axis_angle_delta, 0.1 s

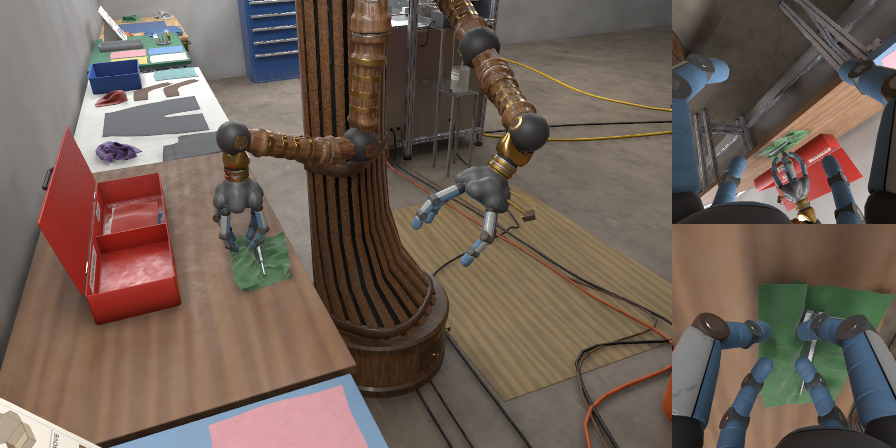R -115 -638 899, -4 -4 -100, 100 4 -4, 47, tips 0 -34 179, 34 0 179, 0 33 179, -34 0 179. L 406 -546 990, -44 -40 -81, 70 -72 -2, 160, tips 0 89 179, 90 0 179, 0 -90 179, -90 0 179. Base. Camera 643 -1505 1599, -41 76 -51, 89 46 -3

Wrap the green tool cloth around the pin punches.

right position: 0.1 0.3 -0.5; rotation: 0.82 -0.57 -0.02 0.5; gripper: 4.8; thumb: 0.0 -0.1 0.0; index: 0.0 0.0 0.0; middle: 0.0 0.0 0.0; ring: 0.0 0.0 0.0
left position: 0.0 0.0 0.0; gripper: 15.9; thumb: 0.0 0.0 0.0; index: 0.1 0.0 -0.1; middle: 0.0 0.1 0.0; ring: 0.0 0.0 -0.1
